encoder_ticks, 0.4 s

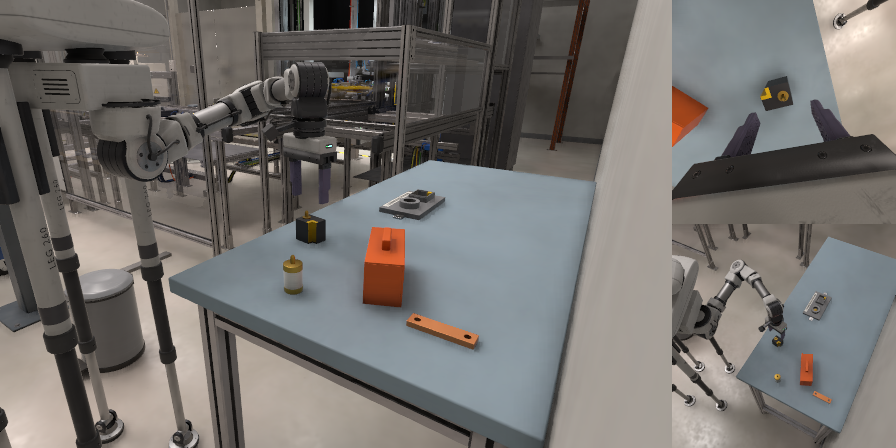R joints -71 103 72 124 69 98 67, 609 41 960, 0 1 -100, -84 55 0, 72. Torso joints 553. Base. Camera 812 -753 1201, -17 92 -35, 98 19 1
1242,3216,2862,3458,2836,3162,2807,72,553,0,0,2048

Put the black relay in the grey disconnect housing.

1241,3208,2878,3467,2852,3151,2797,72,553,0,0,2048
